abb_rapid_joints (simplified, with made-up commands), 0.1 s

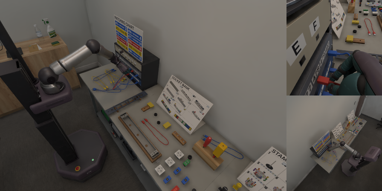R joints -5 73 31 67 86 -71 -2, 717 96 937, 60 -3 -80, -5 -100 0, 0, tips 13 39 124, 16 55 126, 6 44 65, -9 41 57, -21 41 52. Torso joints 804. Base. Camera 109 -998 1842, 41 58 -70, 83 -56 2
MoveAbsJ [-5.4,73.3,31.0,67.3,85.6,-70.9,-1.7], v10, fine, tool0;
g_MoveTo 0.0;
Set_thumb [13.0,38.6,123.5];
Set_index [16.0,54.7,126.5];
Set_middle [6.2,44.1,64.6];
Set_ring [-9.5,41.0,57.1];
Set_little [-21.4,40.7,52.0];
Set_torso [803.5];
Set_base [0.0,0.0,0.0];

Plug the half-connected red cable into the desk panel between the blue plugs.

MoveAbsJ [-5.3,73.3,31.0,67.5,85.6,-70.9,-1.6], v40, fine, tool0;
Set_thumb [15.0,34.6,123.5];
Set_index [16.0,56.7,125.5];
Set_middle [6.2,44.1,70.6];
Set_ring [-9.5,40.0,63.1];
Set_little [-21.4,40.7,55.0];
Set_base [0.1,0.0,0.0];
